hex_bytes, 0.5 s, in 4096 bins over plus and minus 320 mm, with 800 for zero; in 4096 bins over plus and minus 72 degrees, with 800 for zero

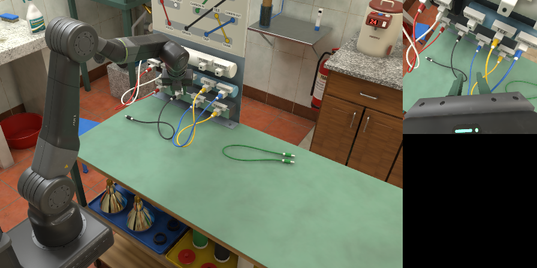R -72 751 1262, 2 88 47, 100 -1 -3, 32. Base. Camera 979, 1 60 80, 100 -2 0

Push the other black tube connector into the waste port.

81258F8D99C38374E6B68800800800
